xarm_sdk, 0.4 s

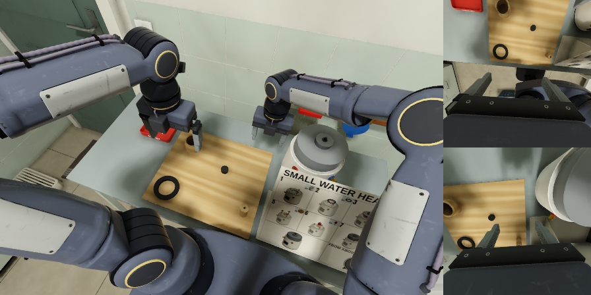R 496 29 227, 0 0 -100, 0 -100 0, 78. L 301 239 382, 0 0 -100, 0 -100 0, 110. Base. Head 20 56. Camera 40 26 811, 53 19 -83, 34 -94 0
right.set_servo_cartesian([495.7, 28.5, 227.1, 180.0, 0.0, -0.2])
right.set_gripper_position(600)
left.set_servo_cartesian([300.9, 238.8, 382.4, 180.0, 0.1, 0.0])
left.set_gripper_position(850)
base.move(0.0, 0.0, 0.0)
head.move(19.8, 55.6)

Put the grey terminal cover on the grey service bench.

right.set_servo_cartesian([523.5, -48.9, 278.6, 179.9, 0.1, -0.2])
left.set_servo_cartesian([300.9, 238.4, 382.6, 180.1, 0.1, 0.0])
base.move(0.0, 0.1, 0.0)
head.move(19.6, 55.6)
